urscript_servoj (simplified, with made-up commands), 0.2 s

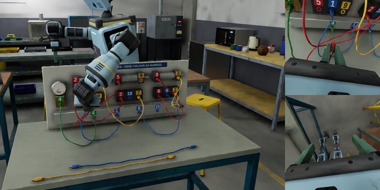R joints 97 35 -79 121 -85 100 -94, 346 -120 326, 0 0 -100, 0 -100 0, 110. L joints -8 100 -28 81 -29 85 40, 219 532 190, -21 -73 -64, -96 27 1, 14. Torso joints 517. Base. Camera 394 1833 671, -31 -90 -30, -95 32 1
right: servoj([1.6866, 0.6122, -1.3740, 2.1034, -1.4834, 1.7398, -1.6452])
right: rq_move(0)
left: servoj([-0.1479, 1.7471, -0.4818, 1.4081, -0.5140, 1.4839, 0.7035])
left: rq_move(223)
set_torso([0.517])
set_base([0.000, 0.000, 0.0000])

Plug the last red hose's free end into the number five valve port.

left: servoj([-0.1091, 1.7937, -0.5680, 1.5946, -0.4000, 1.2476, 0.8091])
left: rq_move(255)
